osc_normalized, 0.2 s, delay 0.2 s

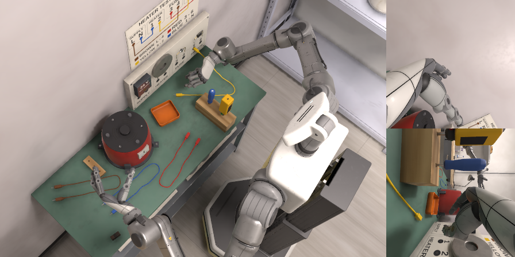R 635 -180 112, 64 53 -55, -51 83 21, 19, tips 15 26 134, 16 76 135, 7 46 80, -11 44 71. L 527 416 447, 57 -81 15, -82 -57 3, 104, tips 9 10 133, 25 -112 135, 7 -113 135, -11 -113 131. Base. Camera 135 641 1755, 19 -36 -92, -81 -58 6

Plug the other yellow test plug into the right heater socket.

[0.012, 0.052, -0.100, -0.072, -0.037, 0.079, 0.63, 0.000, 0.000, 0.000, 0.000, 0.000, 0.000, 0.000, 0.000, 0.000, 0.000, 0.000, 0.000, 0.000, 0.002, -0.001, 0.000, 0.000, 0.000, -1.00, 0.000, 0.000, 0.000, 0.000, 0.000, 0.000, 0.000, 0.000, 0.000, 0.000, 0.000, 0.000, 0.000, 0.000, 0.000]
